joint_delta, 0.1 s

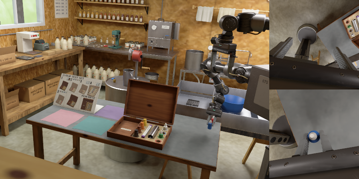R joints -1 89 -123 109 60 9 -137, 59 -507 80, 48 32 -82, 56 -83 0, 29. L joints 159 -17 -138 70 -17 83 -152, 452 -70 654, 0 0 -100, 0 -100 0, 110. Torso joints 859. Base. Camera 1311 874 924, -38 -87 -32, -92 38 6

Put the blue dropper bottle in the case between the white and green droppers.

R523535528555464465523497 B500500500
